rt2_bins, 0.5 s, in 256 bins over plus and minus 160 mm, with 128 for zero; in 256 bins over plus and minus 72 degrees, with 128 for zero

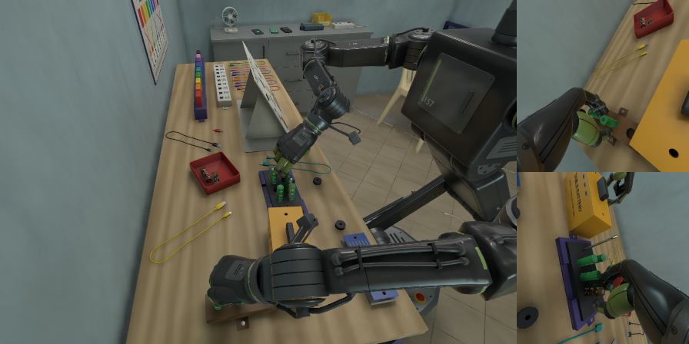R 492 -37 74, 22 -28 -93, 79 62 0, 27, tips 15 26 125, 24 68 125, 6 68 125, -10 40 66, -21 39 60. L 670 290 68, 0 0 -100, -79 61 0, 27, tips 15 -26 125, 23 -68 126, 6 -68 126, -10 -40 66, -22 -39 60. Base. Camera 671 503 566, -13 -73 -67, -98 18 0

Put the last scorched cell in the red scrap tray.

0 128 128 128 128 128 128 255 128 135 126 128 122 127 128 123 127 128 128 128 128 128 128 128 128 128 128 128 128 182 128 128 128 128 128 128 128 128 128 128 128 128 128 128 128 128 128 128
